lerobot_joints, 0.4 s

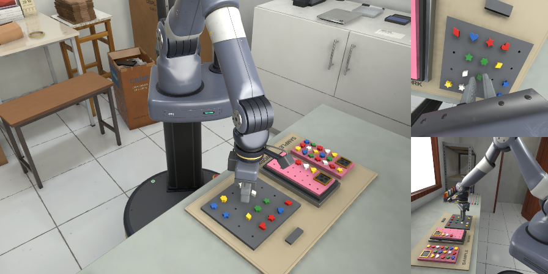R joints -17 51 82 0 47 -55, 530 146 864, 0 0 -100, 95 -30 0, 17. Torso joints 533. Base. Camera 1116 5 1470, -80 6 -59, 8 100 -1
{"j1.pos": -17.3, "j2.pos": 51.2, "j3.pos": 81.8, "j4.pos": -0.2, "j5.pos": 46.7, "j6.pos": -55.1, "grip.pos": 16, "t1.pos": 532.9, "forward.pos": 0.0, "left.pos": 0.0, "turn_left.pos": 0.0}

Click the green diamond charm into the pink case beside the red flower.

{"j1.pos": -17.5, "j2.pos": 52.1, "j3.pos": 81.9, "j4.pos": -0.3, "j5.pos": 45.9, "j6.pos": -57.3, "grip.pos": 16, "t1.pos": 532.8, "forward.pos": 0.0, "left.pos": 0.0, "turn_left.pos": 0.0}
